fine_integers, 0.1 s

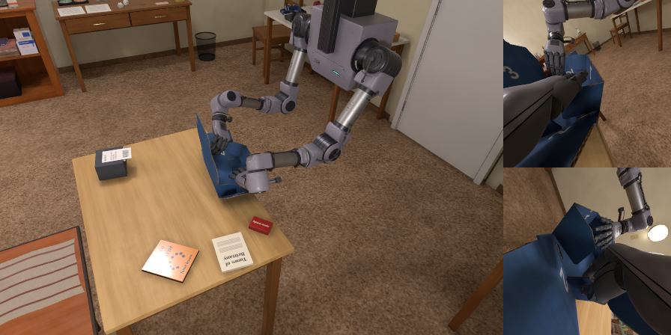R 536 -114 804, 59 14 -80, -12 99 9, 0, tips 15 39 123, 21 51 125, 5 52 124, -11 52 121, -28 48 110. L 491 137 773, -15 -16 -98, 6 98 -17, 29, tips 56 -104 74, 30 -143 97, 5 -154 102, -20 -145 97, -44 -122 85. Base. Camera 970 992 1702, -38 -67 -64, -88 47 2
53590,-11402,80413,-1121,25007,1571,0,1456,3932,12330,2075,5105,12532,500,5181,12419,-1123,5219,12103,-2835,4845,10970,49099,13735,77341,-1047,-29853,2568,2935,5564,-10389,7424,3026,-14293,9707,500,-15356,10177,-2009,-14452,9745,-4426,-12198,8514,0,0,0

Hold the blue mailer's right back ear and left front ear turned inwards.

53585,-11463,79934,-1144,25118,1575,0,1942,6531,11129,1875,3159,11571,500,4651,12192,-1118,4961,12003,-2874,4832,10971,50336,13064,76884,-1010,-29899,2542,2937,5519,-10349,7418,3059,-14360,9637,500,-15300,10224,-1976,-14461,9736,-4447,-12187,8522,6,1,-1
